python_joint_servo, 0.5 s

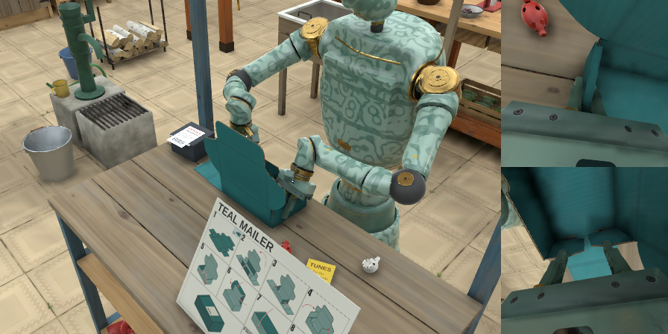R joints 65 28 -59 101 113 -137 16, 482 -139 88, 2 -1 -100, 100 9 2, 61. L joints 68 27 -85 110 66 -108 122, 494 85 32, 50 4 -86, 9 -100 1, 9. Torso joints 309. Base. Camera 1201 858 1001, -48 -63 -61, -79 61 -1
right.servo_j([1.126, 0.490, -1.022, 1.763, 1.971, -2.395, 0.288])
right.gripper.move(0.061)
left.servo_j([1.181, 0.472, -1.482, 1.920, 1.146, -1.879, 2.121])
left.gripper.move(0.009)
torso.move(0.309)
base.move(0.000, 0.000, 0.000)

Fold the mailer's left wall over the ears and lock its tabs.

right.servo_j([1.096, 0.484, -1.008, 1.753, 1.934, -2.381, 0.260])
right.gripper.move(0.063)
left.servo_j([1.157, 0.457, -1.494, 1.875, 1.107, -1.840, 2.101])
torso.move(0.308)
